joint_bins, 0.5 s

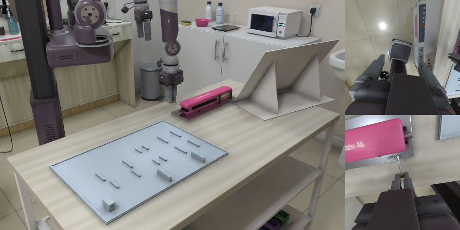R joints 9 28 52 96 0 4 58, 346 -236 43, -1 0 -100, -93 -38 1, 12. L joints -14 16 3 137 9 20 10, 333 107 236, 5 -7 -100, 8 -99 7, 94. Torso joints 818. Base. Camera -70 -1414 572, 30 85 -43, 94 -34 0

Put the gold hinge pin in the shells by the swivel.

135 132 125 123 128 132 119 1 128 128 128 128 128 128 128 255 128 128 128 128
